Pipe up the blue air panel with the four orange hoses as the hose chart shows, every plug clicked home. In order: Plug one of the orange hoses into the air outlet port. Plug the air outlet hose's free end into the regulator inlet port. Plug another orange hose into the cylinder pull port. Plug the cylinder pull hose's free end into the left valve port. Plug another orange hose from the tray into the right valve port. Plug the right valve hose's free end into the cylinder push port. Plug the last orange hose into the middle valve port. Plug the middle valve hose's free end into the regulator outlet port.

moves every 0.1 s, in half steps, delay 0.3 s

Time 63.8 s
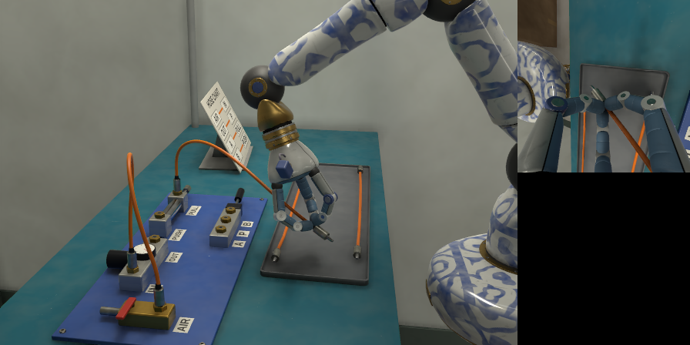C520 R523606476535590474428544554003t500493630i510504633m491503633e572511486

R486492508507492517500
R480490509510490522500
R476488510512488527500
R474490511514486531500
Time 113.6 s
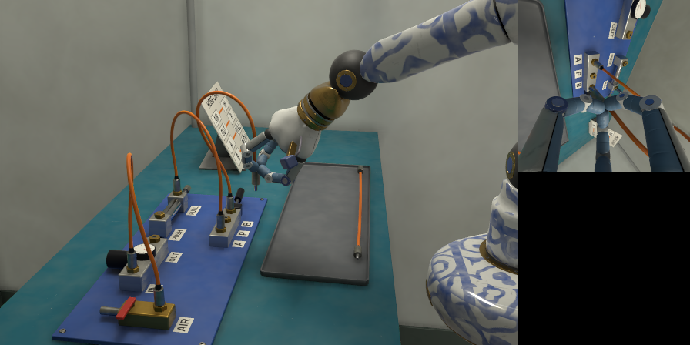C520 R493585488443572539443430543002t500493630i509503634m490504634e598518430

R397498507499516503500
R406512532501518502500
R423526555501516502500
R442534570499514503500
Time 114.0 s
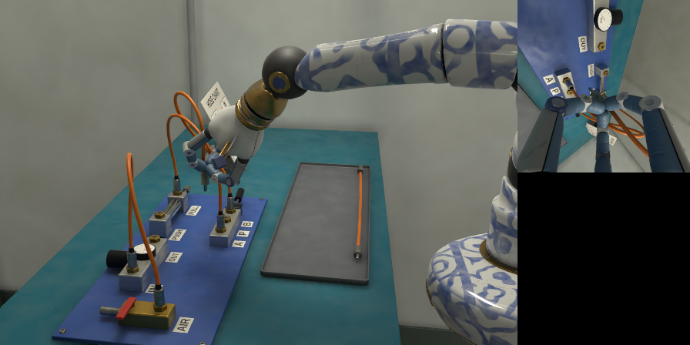C520 R474583483448572545447431550002t500493630i509503634m490504634e582530425

R461534564499510503500
R472532549501506502500
R480532531
R487526518501500502500
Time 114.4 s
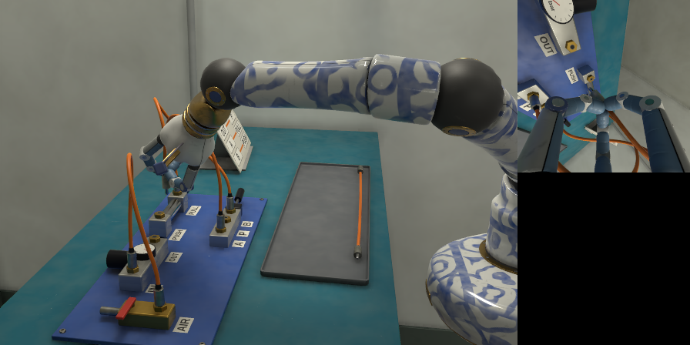C520 R457590495455572552455431557002t500493630i509503634m490504634e560544433

R493514508
hold
hold
hold
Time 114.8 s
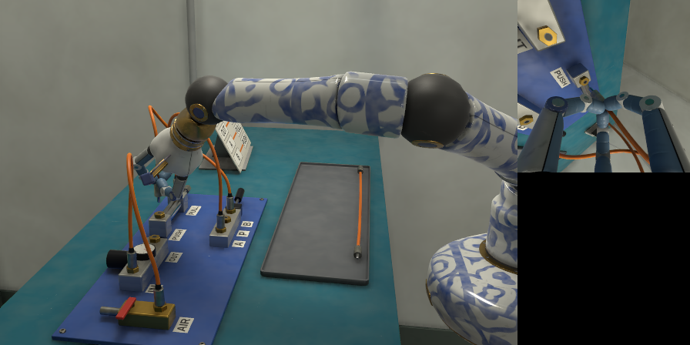C520 R453596501456572554457431558002t500493630i509503634m490504634e556547436

hold
R501508502
R503516501499500498500
R502518499
R500516500
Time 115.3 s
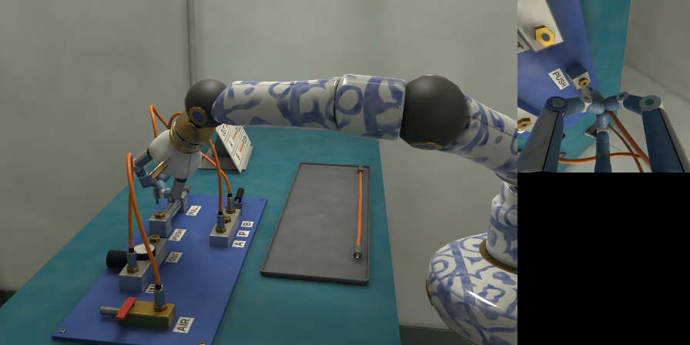C520 R453596501455572553457430557002t500493630i509503634m490504634e556547436

R500510500
hold
hold
R501500497506500499500
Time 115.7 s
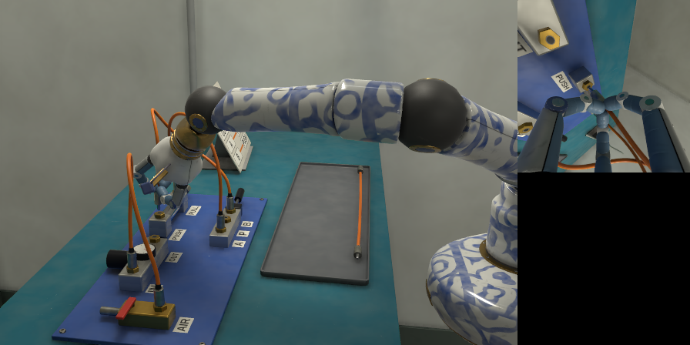C520 R453600501456572553456431558002t500493630i509503634m490504634e555549436

R501500497511500499500
R500500496513500500500
R499500498513500500500
R499500498
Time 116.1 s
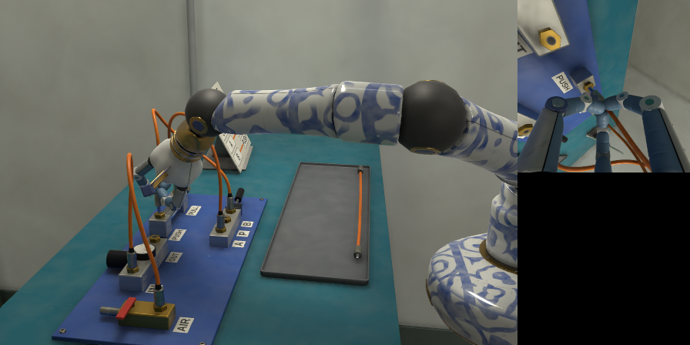C520 R453601501456571555456430556002t500493630i509503634m490504634e556550434

hold
hold
hold
R502502504498500501500
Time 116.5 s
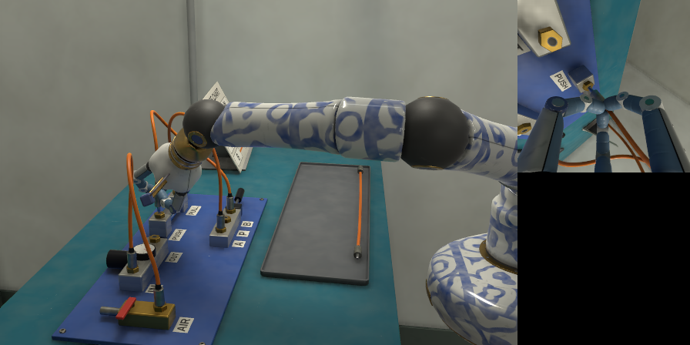C520 R453600501456567560456426551002t500493630i509503634m490504634e556553432

R501504506495500503500
R499504507495500503500
R499504507496500502500
R499506507
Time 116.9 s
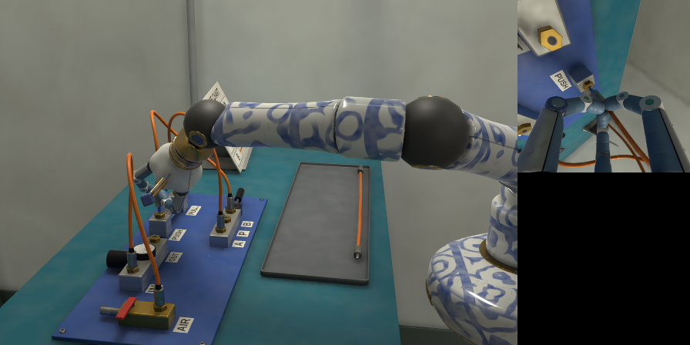C520 R453601501456568559457426552002t500493630i509503634m490504634e556553432

R499504507
R499504507
R501504506
R501506502
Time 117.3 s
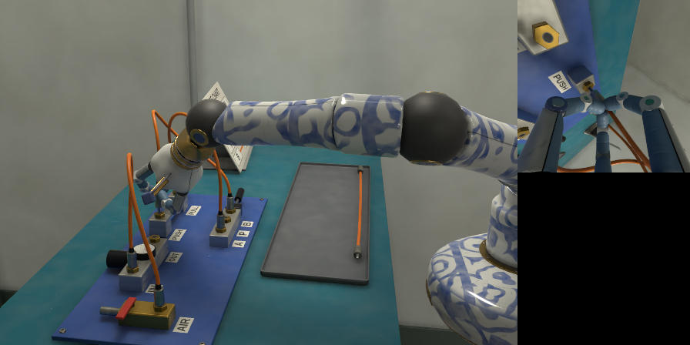C520 R453602503455568558457427553002t500493630i509503634m490504634e555552433

R500508500
R499508498
hold
R500504500
